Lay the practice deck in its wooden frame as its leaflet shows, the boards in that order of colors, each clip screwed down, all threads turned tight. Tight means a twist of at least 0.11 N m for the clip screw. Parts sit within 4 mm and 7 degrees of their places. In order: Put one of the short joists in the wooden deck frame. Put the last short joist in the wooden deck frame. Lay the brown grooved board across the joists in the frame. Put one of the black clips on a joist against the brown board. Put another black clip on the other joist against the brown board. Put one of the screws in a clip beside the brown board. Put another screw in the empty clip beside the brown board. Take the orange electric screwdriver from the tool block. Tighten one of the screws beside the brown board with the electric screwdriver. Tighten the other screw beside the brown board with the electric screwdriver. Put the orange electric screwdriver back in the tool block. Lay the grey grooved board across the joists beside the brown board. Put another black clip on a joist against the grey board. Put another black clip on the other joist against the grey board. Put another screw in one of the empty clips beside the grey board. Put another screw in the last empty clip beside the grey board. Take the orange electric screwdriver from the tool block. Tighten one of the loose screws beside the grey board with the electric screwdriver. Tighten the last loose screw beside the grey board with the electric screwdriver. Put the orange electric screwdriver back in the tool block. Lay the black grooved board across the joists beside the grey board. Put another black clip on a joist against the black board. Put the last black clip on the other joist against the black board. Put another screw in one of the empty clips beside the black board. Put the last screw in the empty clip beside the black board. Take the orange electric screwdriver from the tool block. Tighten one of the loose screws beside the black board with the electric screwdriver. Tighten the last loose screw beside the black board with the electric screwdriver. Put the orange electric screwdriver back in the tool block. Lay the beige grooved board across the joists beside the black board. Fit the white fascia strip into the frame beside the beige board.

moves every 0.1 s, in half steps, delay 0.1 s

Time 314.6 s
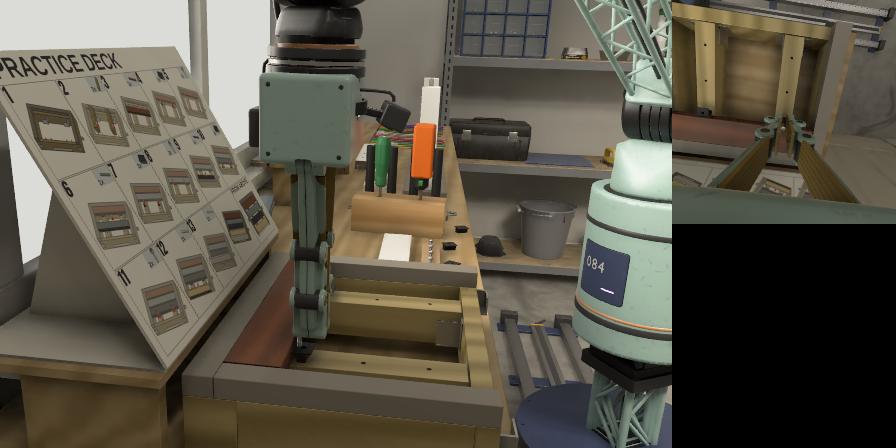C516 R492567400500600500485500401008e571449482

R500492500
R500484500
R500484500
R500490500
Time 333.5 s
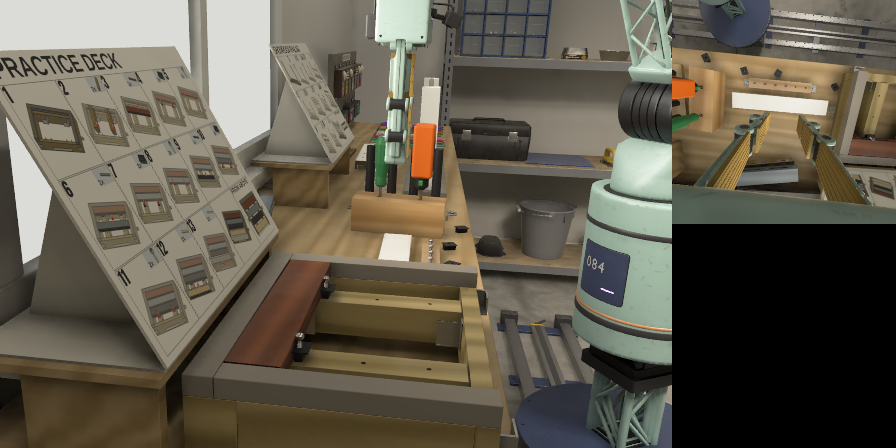C516 R526540518499600498480498402054e611380558

R535472598504502499500
R535472598505502497500
R535472598505502497500
R535472598505502497500
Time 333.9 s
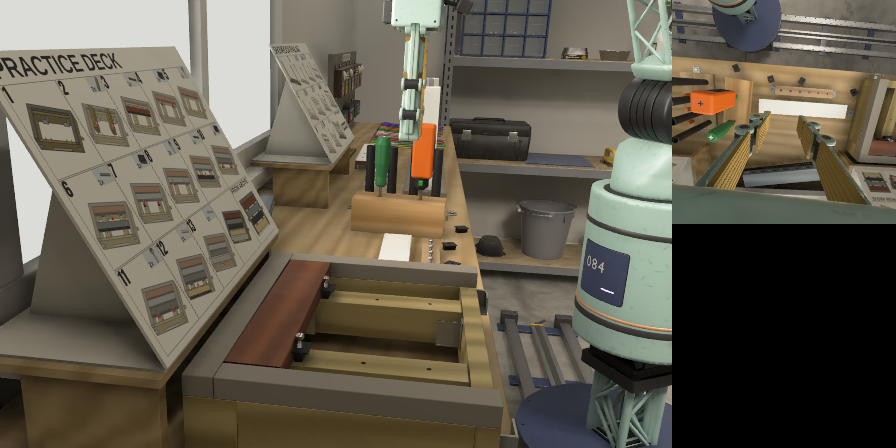C516 R533534539499600498478498402054e623374570

R535470598505502497500
R533472596
R533478590504502499500
R527486578
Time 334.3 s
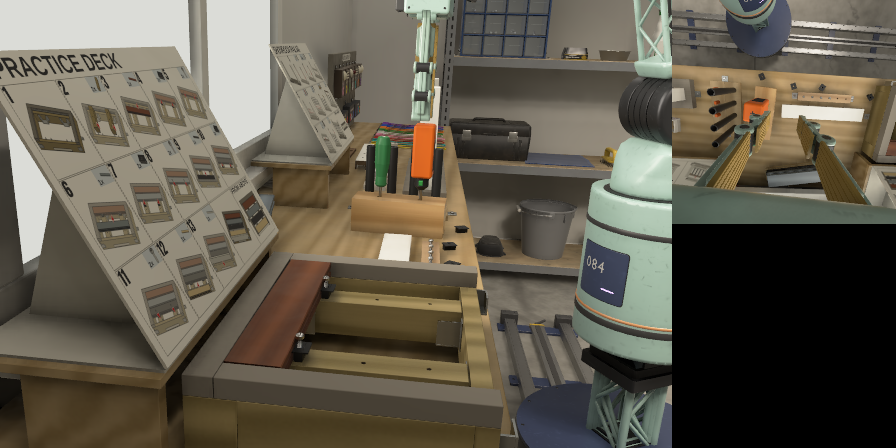C516 R542527562499600498477497403054e636371578

R517500553
R507512530507502497500
R503516513
R501514504
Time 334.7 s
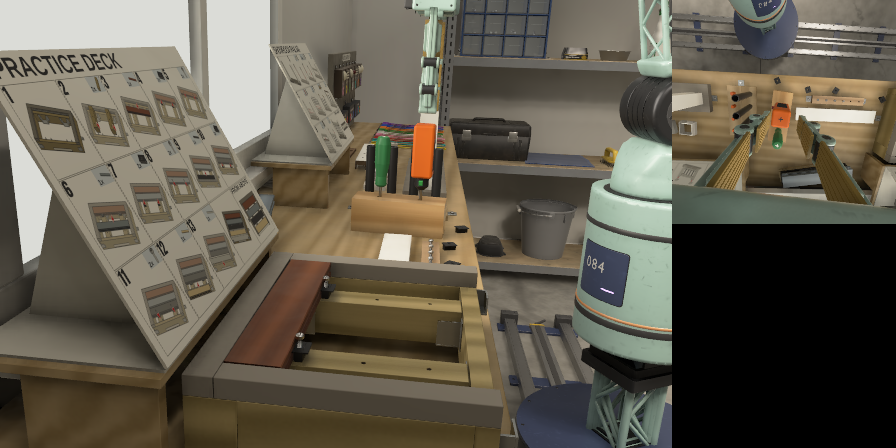C516 R545528570499600499476499403054e637371580

R500508500
hold
hold
hold
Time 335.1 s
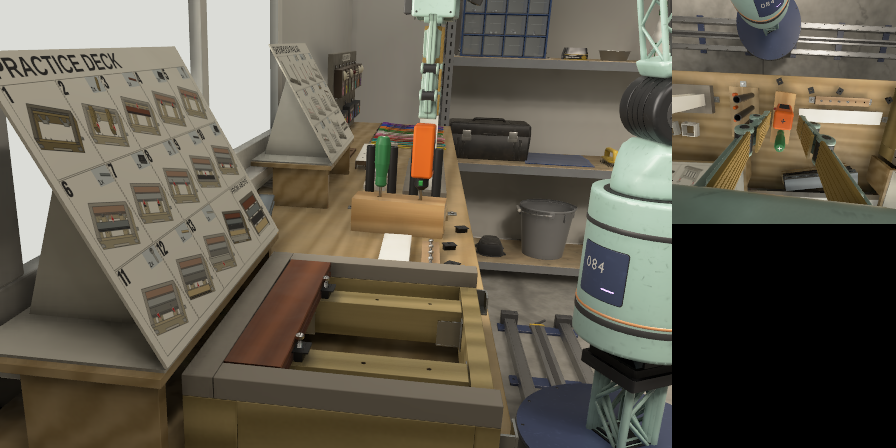C516 R545530570500600500476500403054e636371580

R498508500
R498518501
R498538501
R500554500
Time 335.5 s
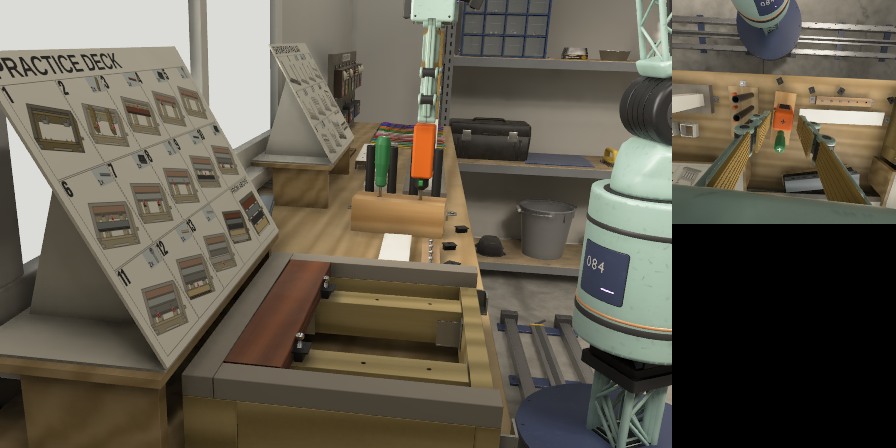C516 R544534571500600500476500403054e632372579

R498570500
R500574500
R500568500
R502554500
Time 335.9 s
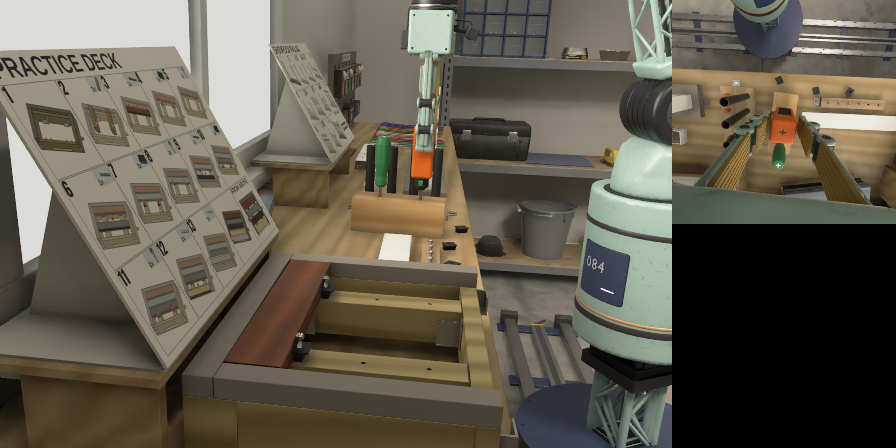C516 R544551571501600500476501403054e620375578

R500536500
R500522500
R500510500
hold
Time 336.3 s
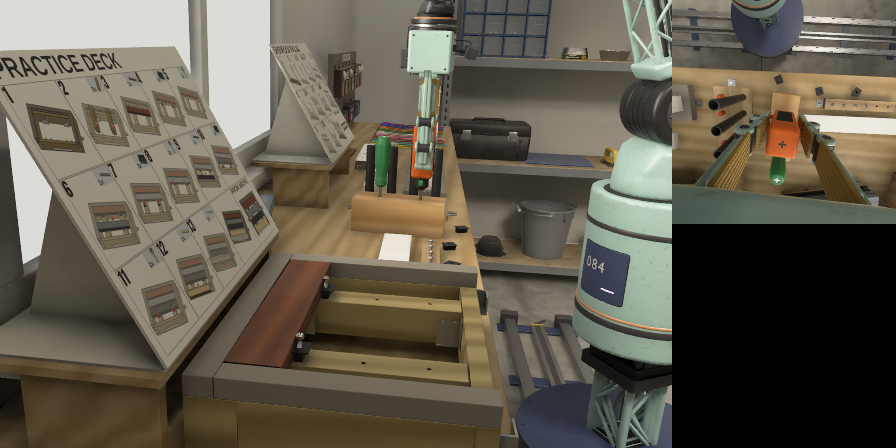C516 R544555571500600500476500403054e615377578

hold
R500498500500498500460
R500500500500498500460
R500500500500500500460
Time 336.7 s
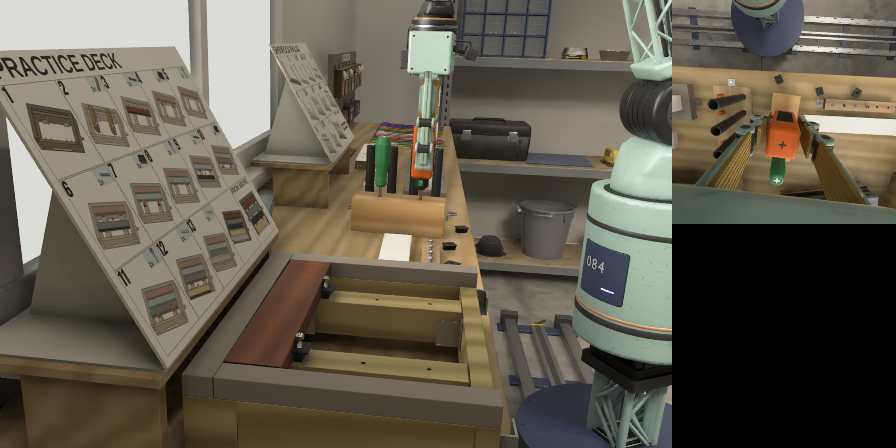C516 R544555571500600500477500403041e615377578

R500500500500502500460
R500500500500500500490
R500500500500500500490
R500500500500500500490
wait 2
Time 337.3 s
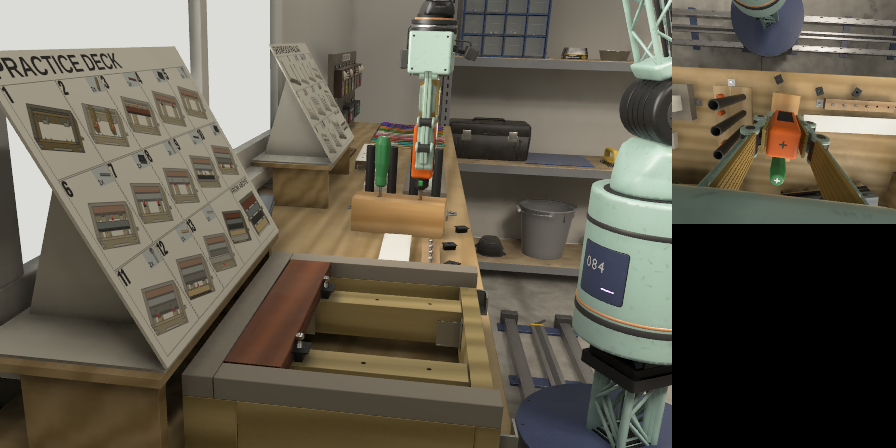C516 R544555571500600500476500403041e615377578

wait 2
R500488500
R500474500
R502454500
R500438500
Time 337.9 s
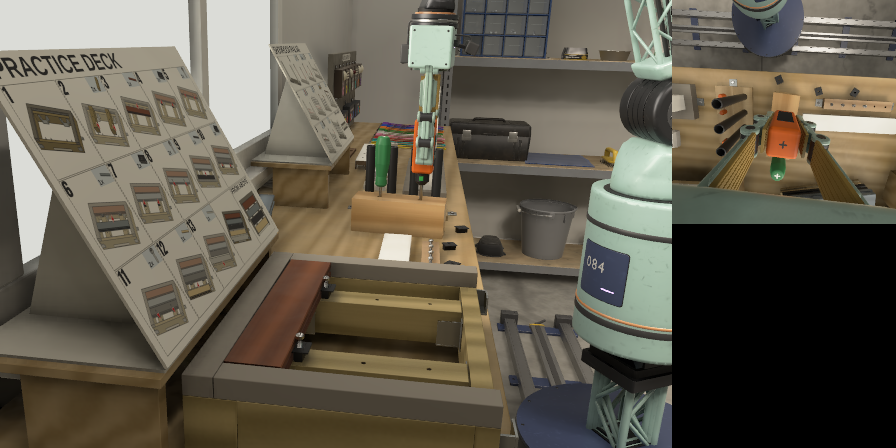C516 R544550571500600500476500403041e620375578

R500430500
R499432498
R498438491
R492444480
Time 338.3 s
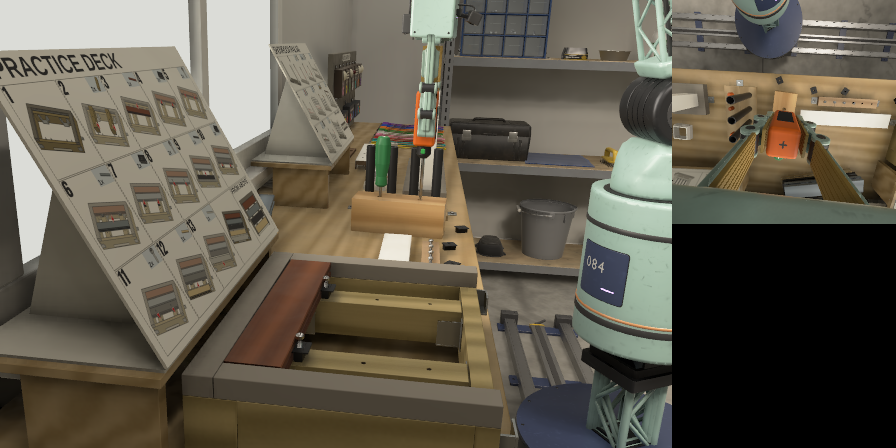C516 R544535570500600500476500403041e632372579

R484462453
R476478427
R470490407
R466494400
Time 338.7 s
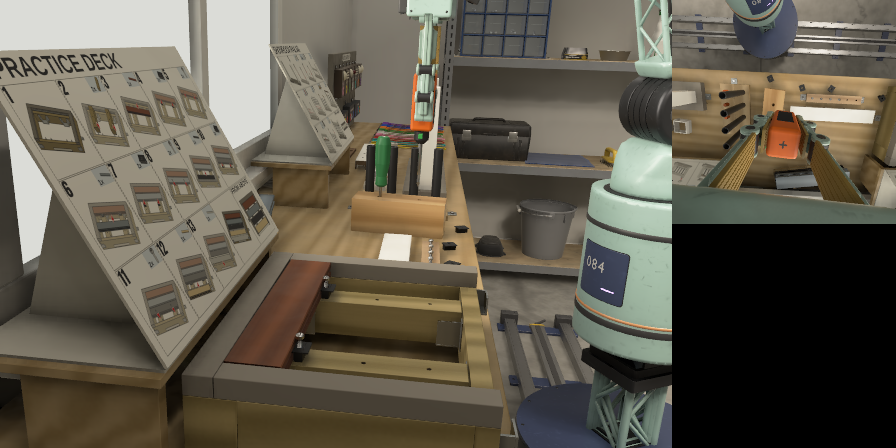C516 R539529553500600503476503403041e630372574

R465496395
R467496396
R467496396
R467496396
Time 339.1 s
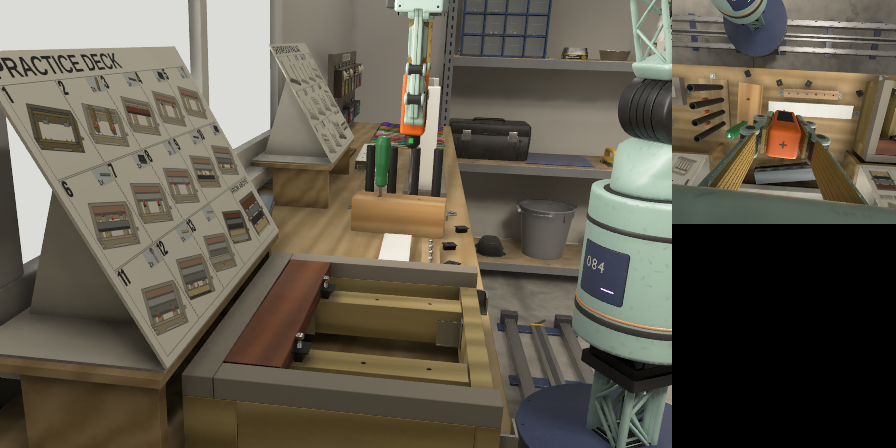C516 R532529533500600503476503403041e622375565

R467496396
R467496396
R465496395
R467496396
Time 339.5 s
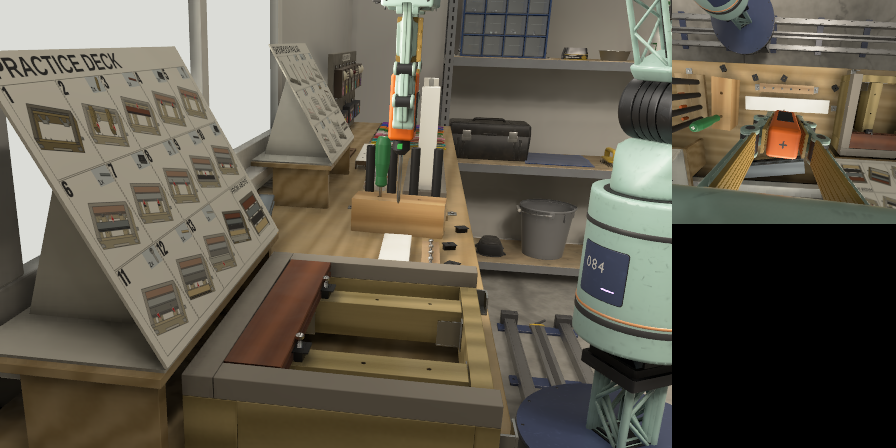C516 R524528508501600502476502403041e613380554

R465496395496500501500
R464496397
R464498397
R467496396
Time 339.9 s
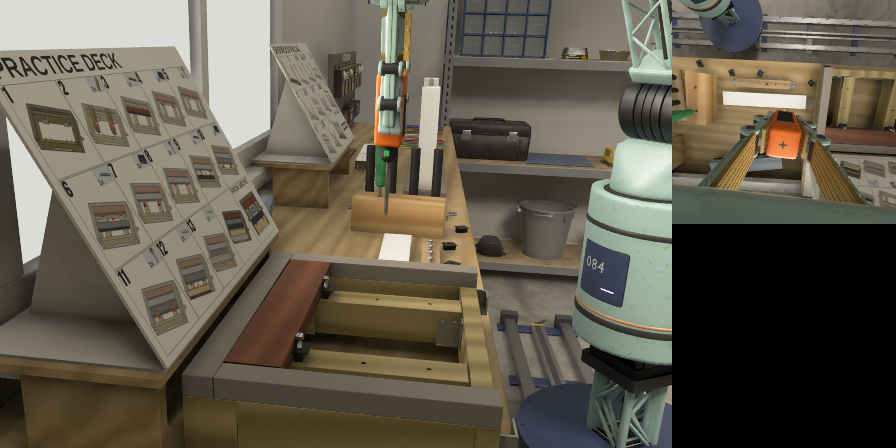C516 R517527488501600502476502403041e604387542

R467496396
R465496395
R462498397
R466498398
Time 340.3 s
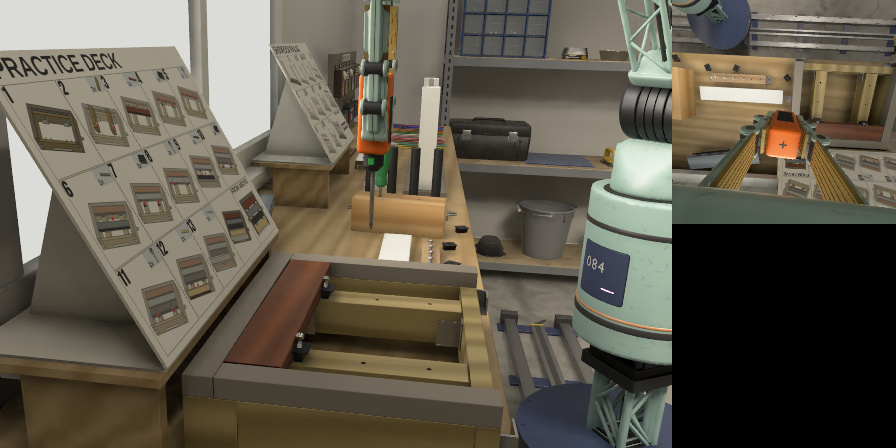C516 R509526463501600502476502403041e596395529

R467496396
R465496395498500501500
R464496397
R464498397
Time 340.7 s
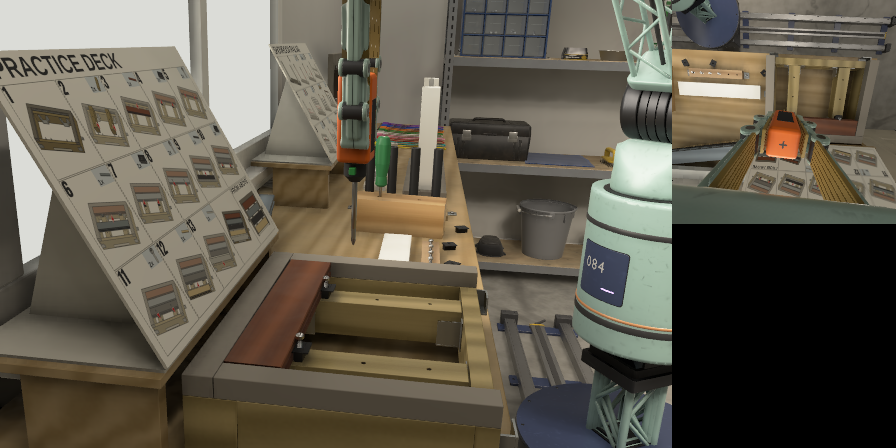C516 R502525440502600503476503403041e588407514

R466496398
R467498396
R465498395
R464498397
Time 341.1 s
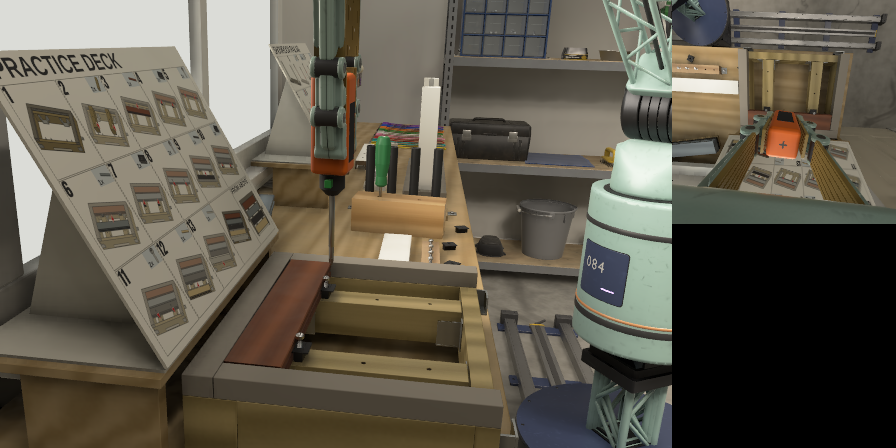C516 R495524420502600502476503403041e579424498

R466502406
R471506420
R480514444
R489520469
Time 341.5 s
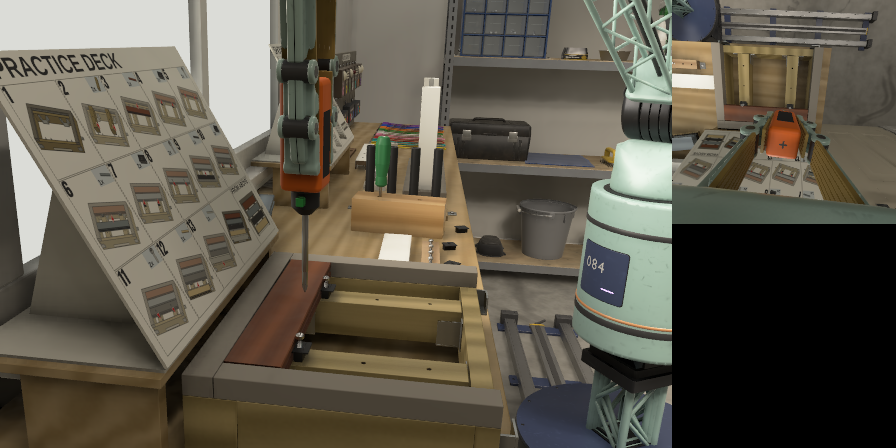C516 R489526402501600502476502403041e572444485

R495518487
R497512497
R498506501
hold
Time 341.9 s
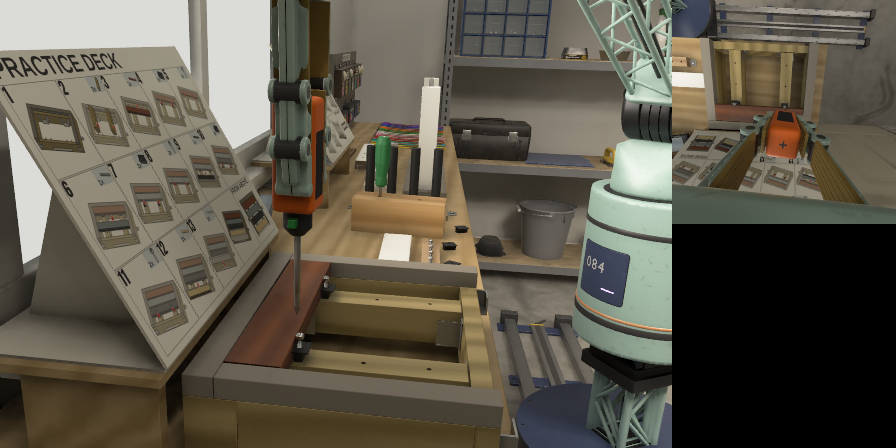C516 R489529401501600501476501403041e571446484

hold
hold
R502504500
R504510499
R504516499
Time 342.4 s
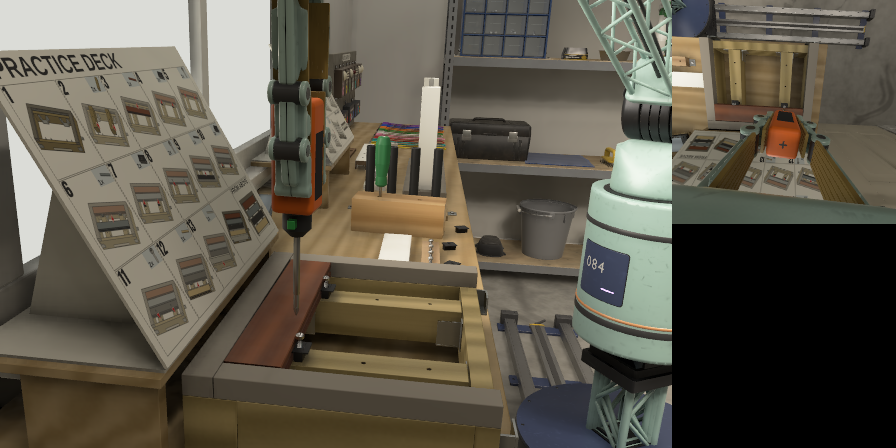C516 R489530401501600501476501403041e571445484

R504520499
R502520499
R502516499
R500510500
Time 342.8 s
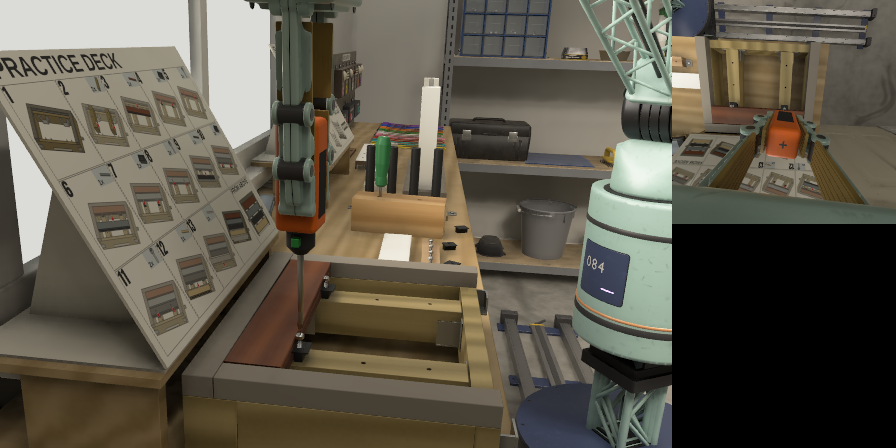C516 R490535401501600501476501403041e572445484

R500510500
R500510500
hold
hold
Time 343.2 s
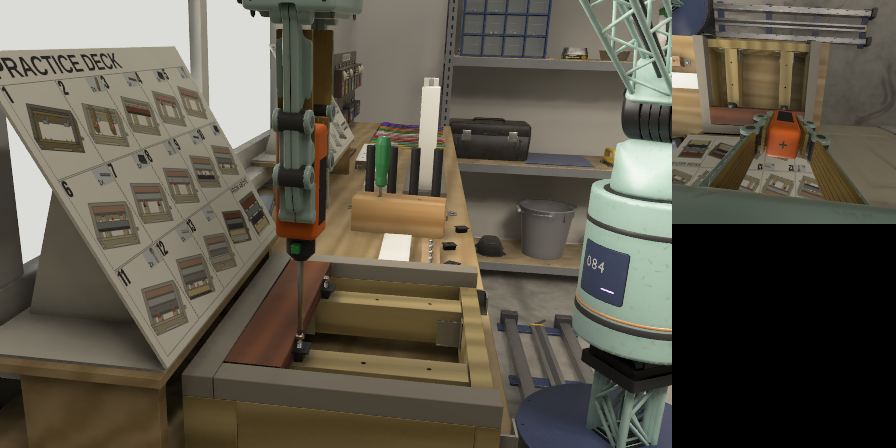C516 R490535401501600501476501403041e572445484

R500510500
R500510500
R500510500
R500510500
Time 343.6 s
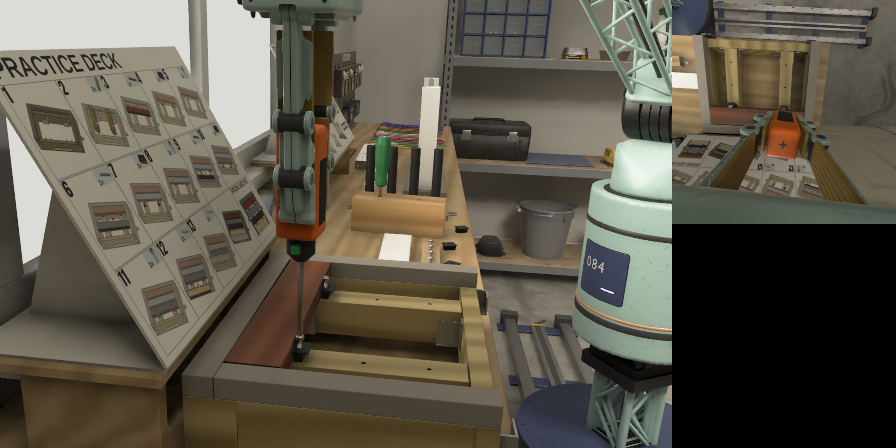C516 R490535401501600501476501403041e572445484

R500510500
R500510500
R500510500
R500510500
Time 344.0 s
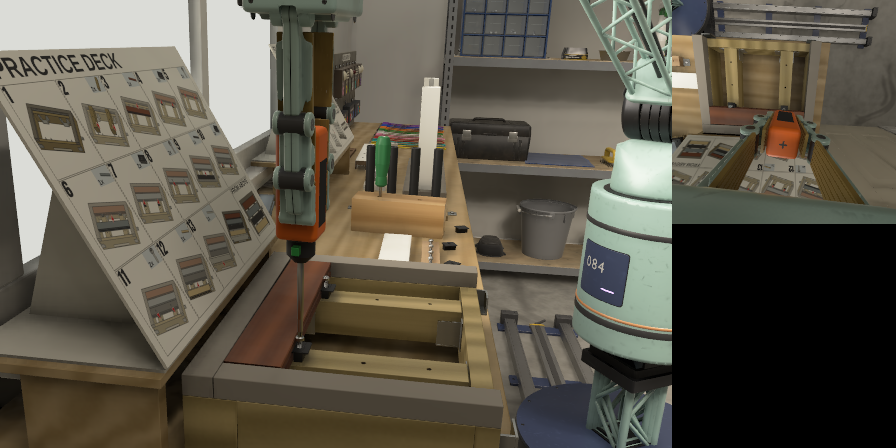C516 R490535401501600501476501403041e572445484

R500510500
R500510500
hold
R500510500
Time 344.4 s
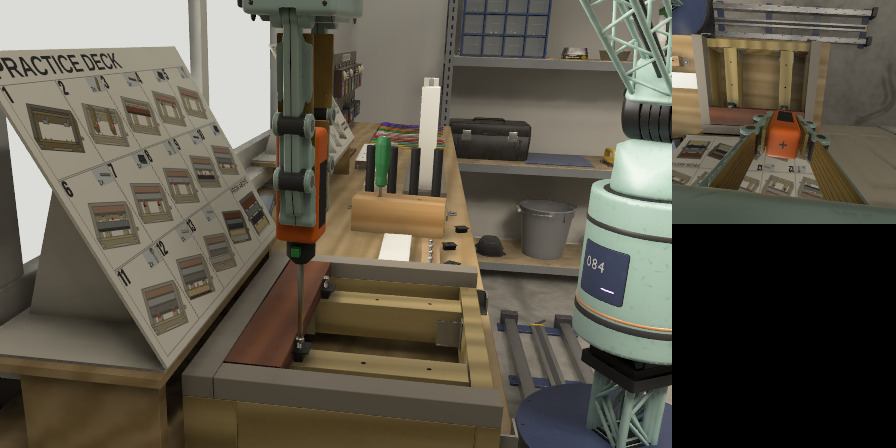C516 R490536401500600501476501403041e572445484

hold
hold
R500510500
hold
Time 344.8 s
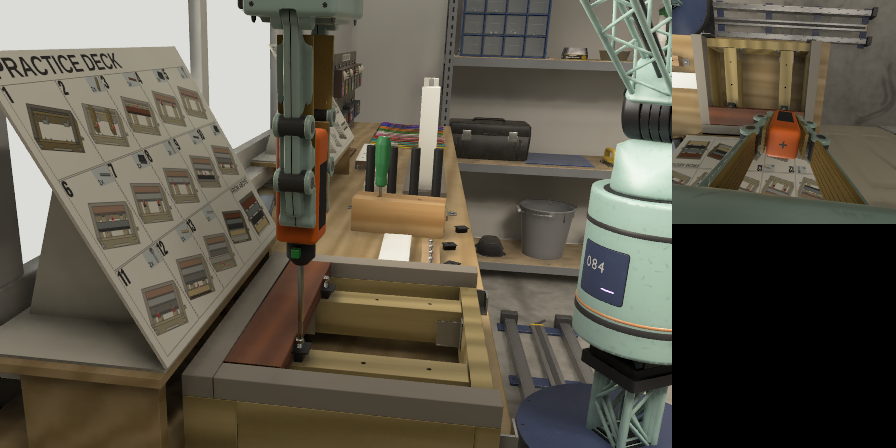C516 R490536401500600501476501403041e572445484

hold
hold
hold
R500510500
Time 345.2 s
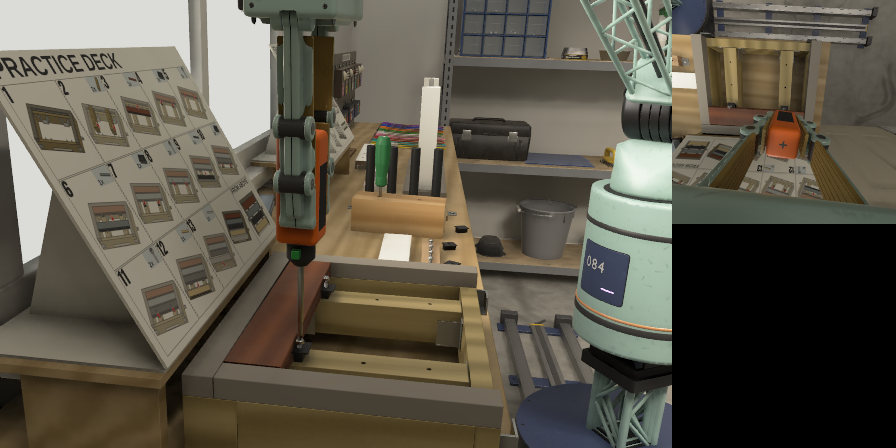C516 R490536401500600501476501403041e572445484

hold
hold
hold
hold
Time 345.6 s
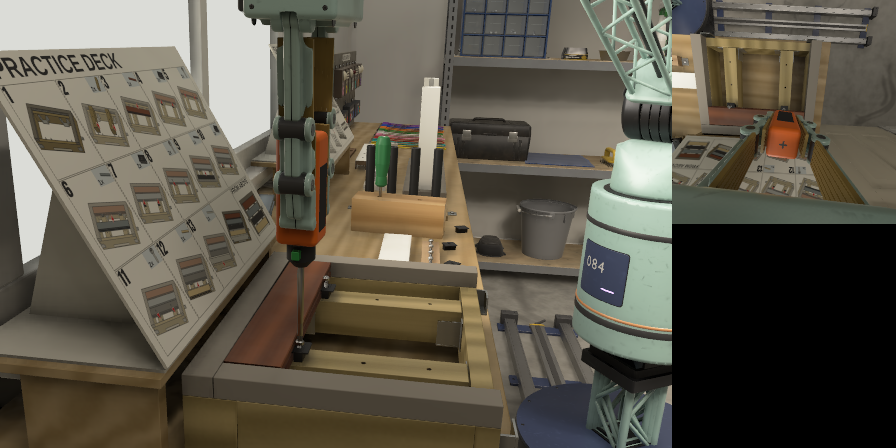C516 R490537401500600501476501403041e572445484

R500508500
hold
R500508500
R500510500
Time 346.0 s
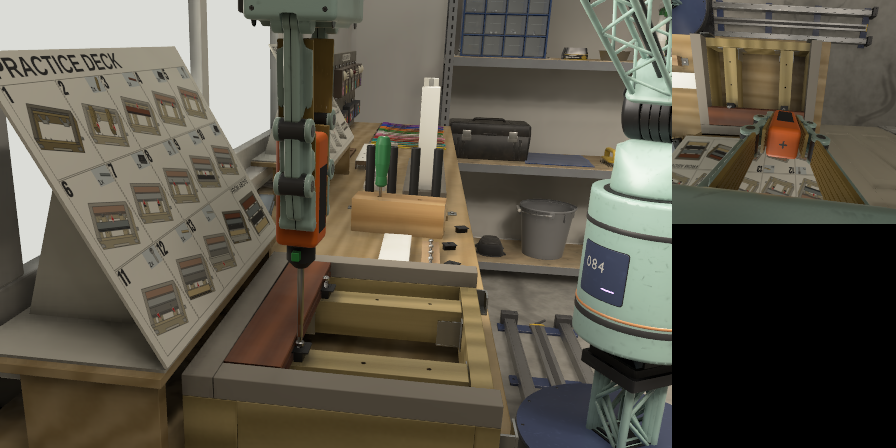C516 R490537401500600501476501403041e572445484

hold
hold
hold
hold
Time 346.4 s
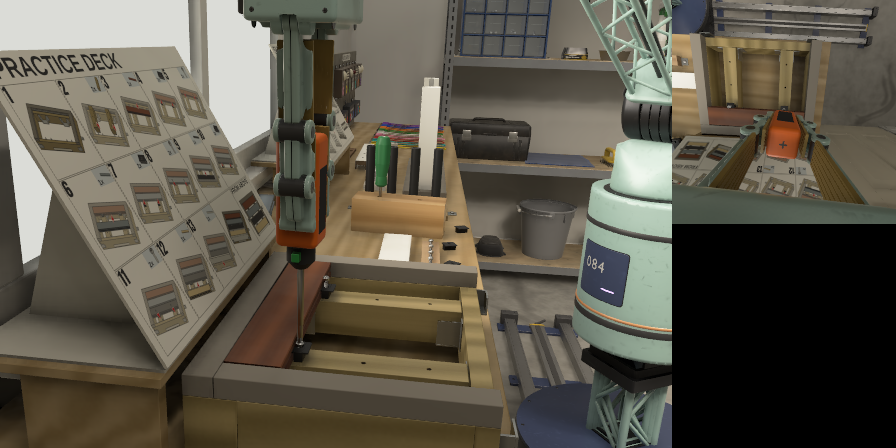C516 R490537401500600501476501403041e572445484

R500508500
R500508500
R500510500
hold
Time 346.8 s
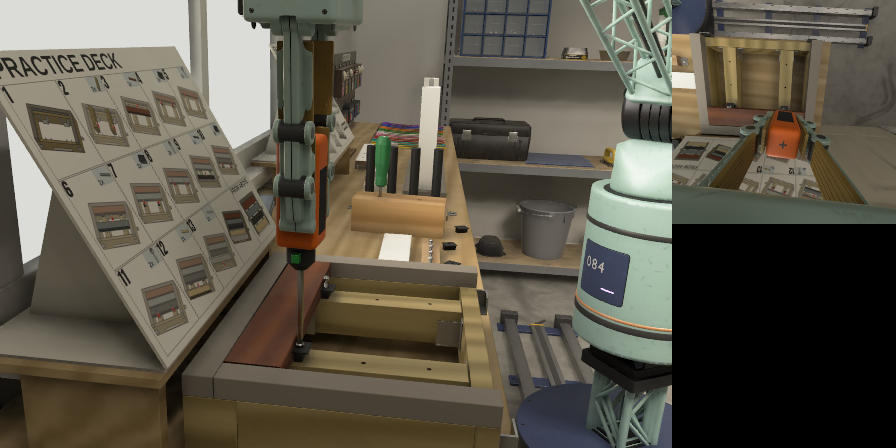C516 R490537401500600501476501403041e572445484

hold
hold
R500510500
hold
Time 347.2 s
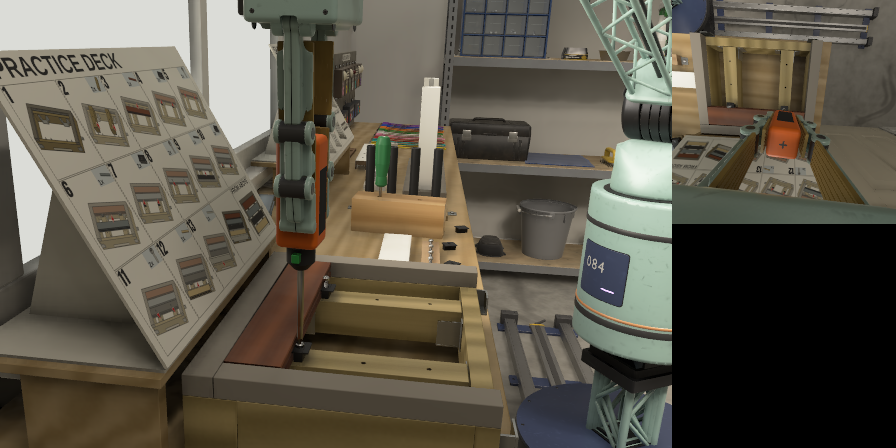C516 R490537401500600501477501403041e572445484

hold
hold
hold
hold
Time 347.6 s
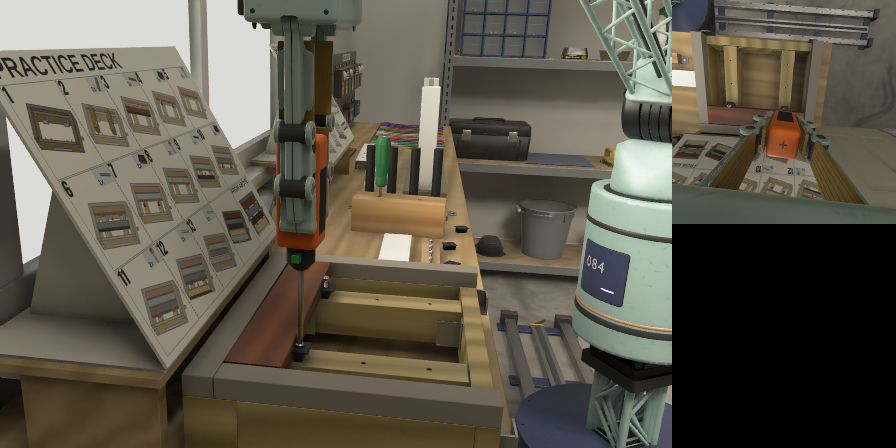C516 R490537401500600501478501402041e572445484

hold
R500508500500502500500
R500506500500500500500
R500504500500498500500
R498500500
R498494500500498500500
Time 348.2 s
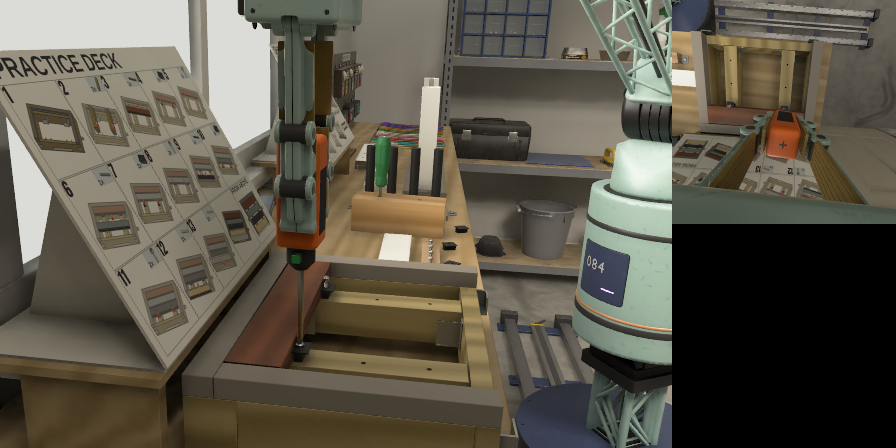C516 R490537401501600501479501402041e572445484

R500482500
R501466506
R505458532
R508464561
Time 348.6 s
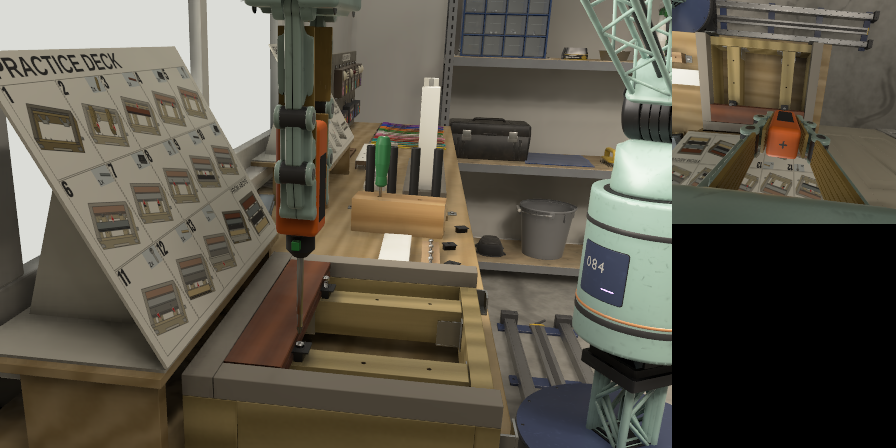C516 R490532405500600501479501402041e573441486

R513468587500502500500
R514474602500504498500
R515476606
R513478604502502499500
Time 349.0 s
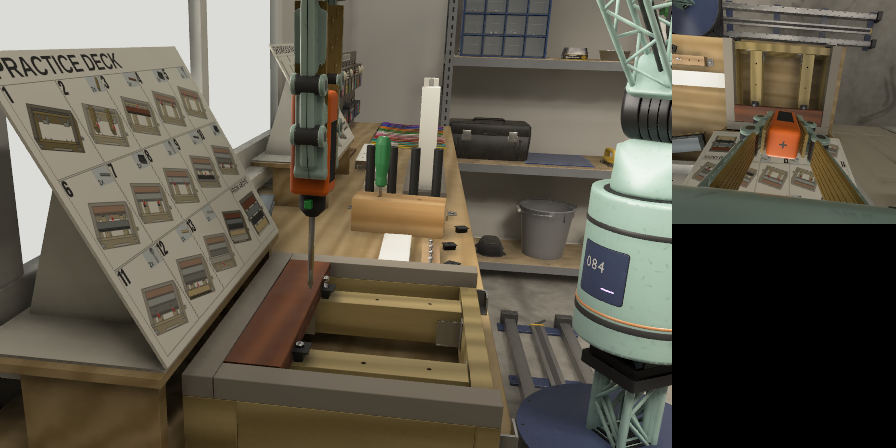C516 R493527424500600500478500403041e579421502

R513482595502502499500
R510490580
R506502555
R503512531505502497500
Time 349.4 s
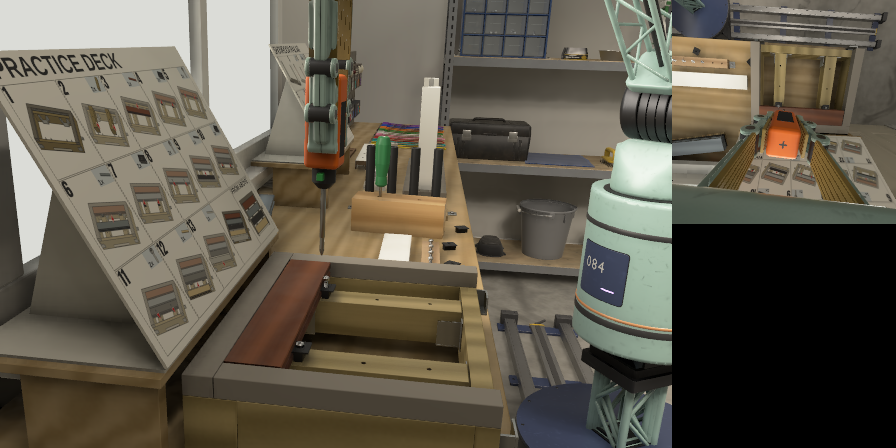C516 R495526442500600499477499403041e584410514

R501518513
R500516502
R500506498
hold
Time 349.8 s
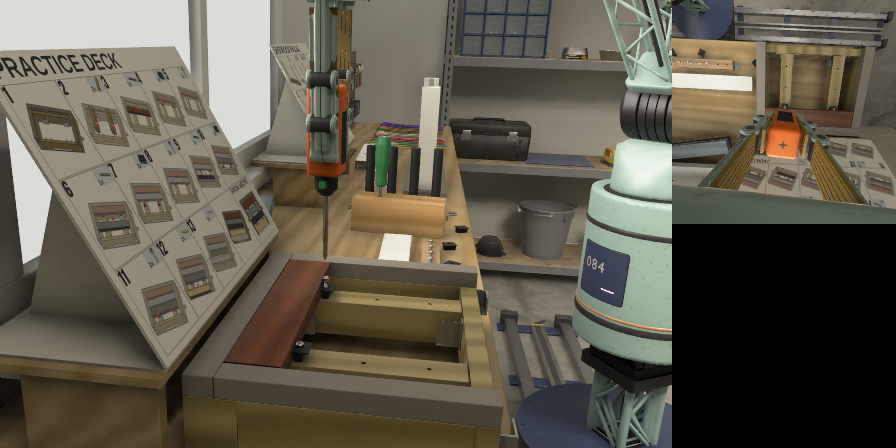C516 R495529443501600501476501403041e583411513

hold
hold
R500504498
R500510498
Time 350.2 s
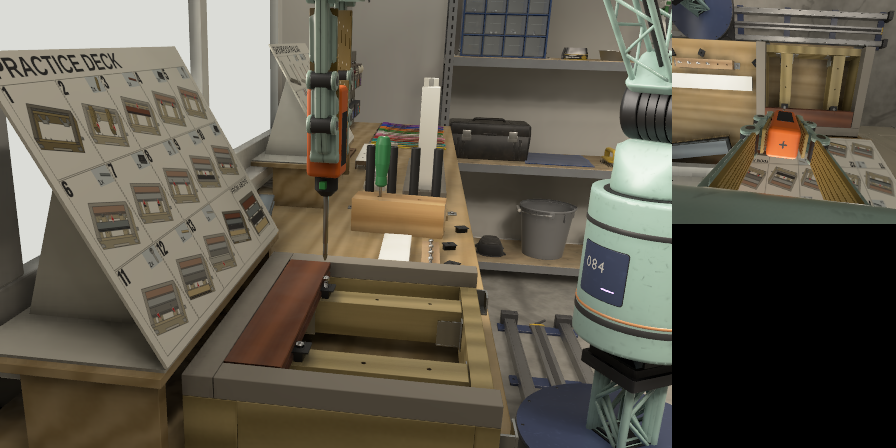C516 R496529443501600501476501403041e583411513

R502518499
R502520499
R502518499
R500514500
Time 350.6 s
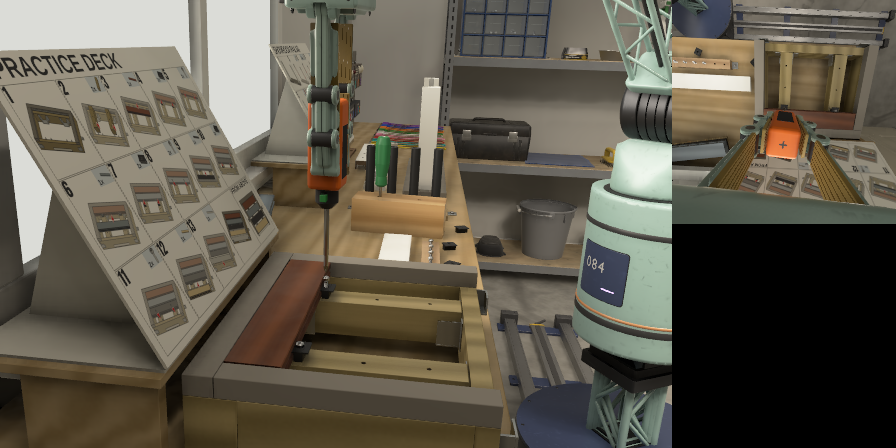C516 R496534443501600501476501403041e582412513

R500512500
R500512500
R500510500
R500510500
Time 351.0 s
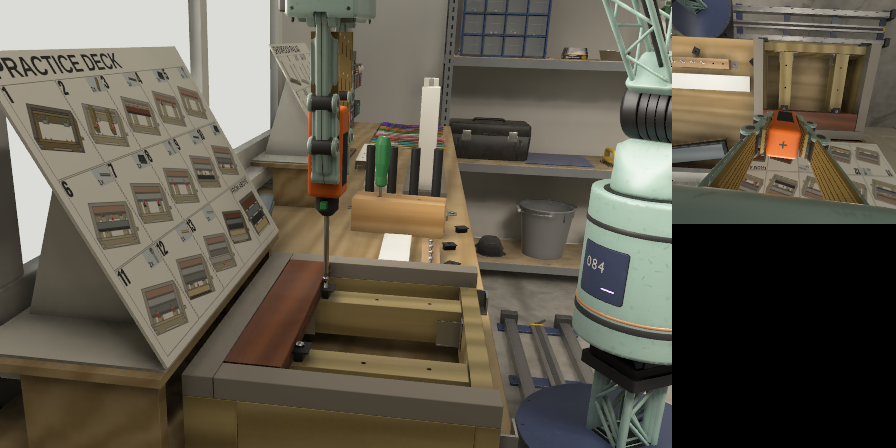C516 R496535443501600501476501403041e582412512

R500510500
hold
R500510500
R500510500
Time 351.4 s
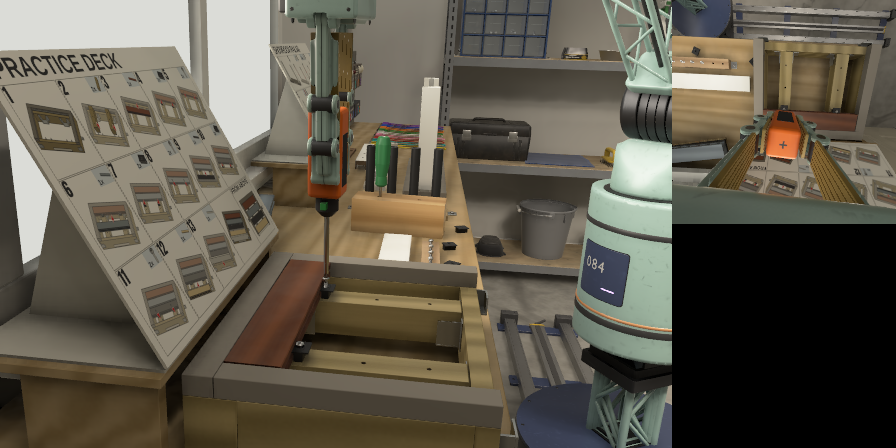C516 R496535443501600501476501403041e582413512

R500510500
hold
R500510500
hold
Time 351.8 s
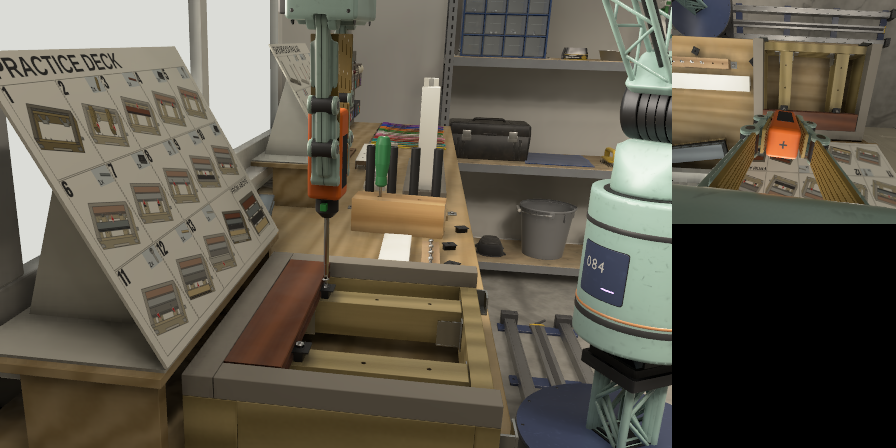C516 R496535443501600501476501403041e582413512

hold
hold
R500508500
R500508500
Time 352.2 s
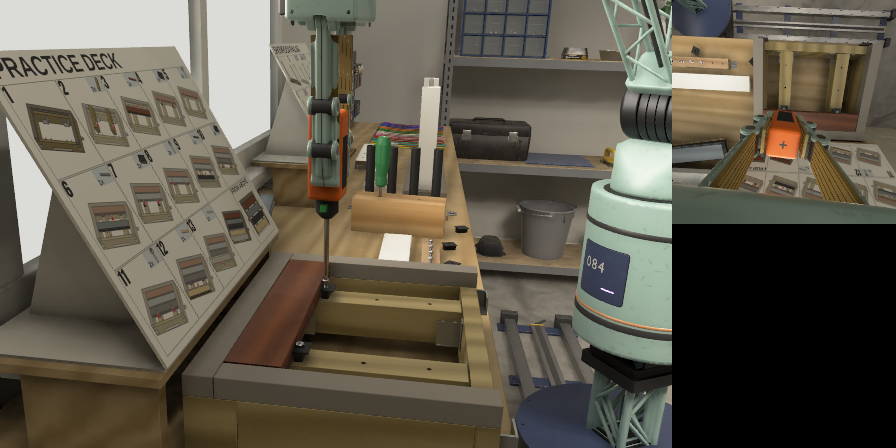C516 R496536443501600501476501403041e582413512

R500508500
R500508500
R500508500
R500508500
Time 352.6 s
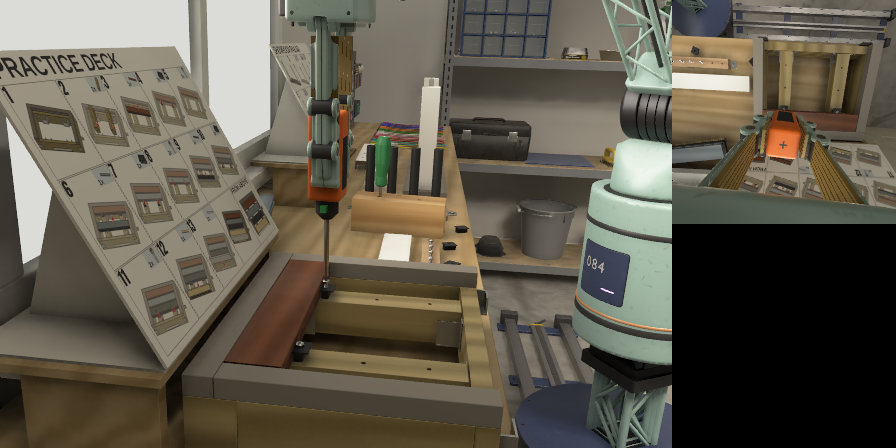C516 R496536443501600501476501403041e582413512

R500508500
R500508500
R500508500
R500508500
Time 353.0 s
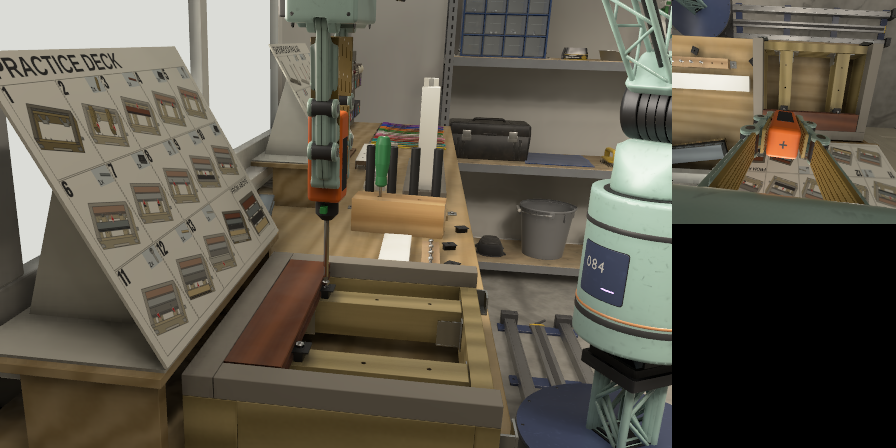C516 R496536443501600501476501403041e582413512

R500508500
R500508500
R500508500
R500508500
